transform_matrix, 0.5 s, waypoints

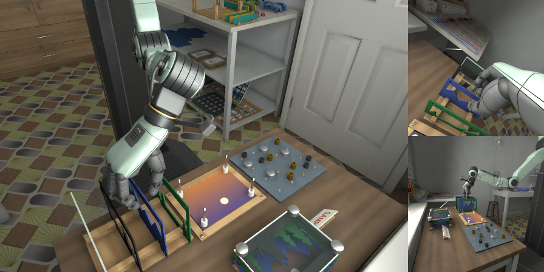R 677 -281 856, 0 0 -100, 3 -100 0, 27, tips 19 33 149, 31 79 150, 8 79 150, -13 48 79. Base. Camera 1060 -389 1304, -65 45 -61, 57 82 1
matrix: 1.000 0.026 -0.002 0.677 0.026 -1.000 0.004 -0.281 -0.002 -0.004 -1.000 0.856; gripper: 0.027; thumb: 0.019 0.033 0.149; index: 0.031 0.079 0.150; middle: 0.008 0.079 0.150; ring: -0.013 0.048 0.079
base: 0.000 0.000 0.000

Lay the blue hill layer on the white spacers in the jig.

gripper: 0.012; thumb: 0.019 0.041 0.149; index: 0.031 0.070 0.150; middle: 0.008 0.070 0.150
base: 0.000 0.000 -0.001
